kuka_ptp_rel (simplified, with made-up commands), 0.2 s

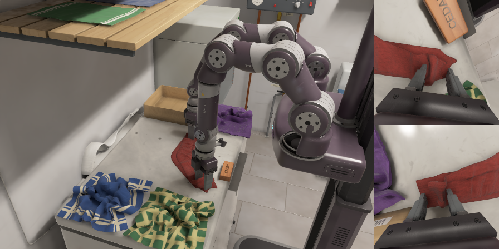R joints -7 57 23 78 1 23 10, 487 -135 19, -1 0 -100, 6 100 0, 49. L joints -8 39 42 99 -9 1 67, 355 149 19, -1 0 -100, -77 64 1, 49. Torso joints 825. Base. Camera 142 968 812, 27 -79 -54, -94 -34 2

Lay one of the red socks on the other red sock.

R: PTP_REL {A1 0.57, A2 -0.30, A3 0.18, A4 0.35, A5 0.10, A6 -0.24, A7 -0.68}
R: GRIP(59.7)
L: PTP_REL {A1 0.50, A2 -2.23, A3 3.75, A4 -1.71, A5 -0.94, A6 0.11, A7 0.42}
L: GRIP(59.8)
